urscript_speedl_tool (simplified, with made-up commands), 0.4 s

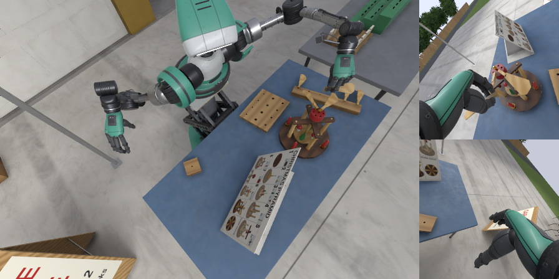R -432 669 381, 0 100 0, -5 0 -100, 96, tips 15 -12 123, 21 106 124, 4 106 125, -13 107 122, -28 104 102. L 438 700 591, 1 100 -5, 16 5 99, 5, tips 15 -36 124, 24 -57 125, 6 -57 125, -10 -43 56, -22 -42 51. Base. Camera 1744, -12 88 46, 99 13 0

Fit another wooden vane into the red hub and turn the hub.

right: speedl(in_tool([0.000, 0.000, 0.000, 0.00, 0.00, 0.00]), a=5)
right: rq_move(0)
right: set_thumb([0.000, 0.000, 0.000])
right: set_index([0.000, 0.000, 0.000])
right: set_middle([0.000, 0.000, 0.000])
right: set_ring([0.000, 0.000, 0.000])
right: set_little([0.000, 0.000, 0.000])
left: speedl(in_tool([0.010, -0.207, 0.008, 0.01, 0.01, 0.32]), a=5)
left: rq_move(255)
left: set_thumb([0.000, 0.000, 0.000])
left: set_index([0.000, 0.000, 0.000])
left: set_middle([0.000, 0.000, 0.000])
left: set_ring([0.000, 0.000, 0.000])
left: set_little([0.000, 0.000, 0.000])
set_base([0.000, 0.000, 0.000])
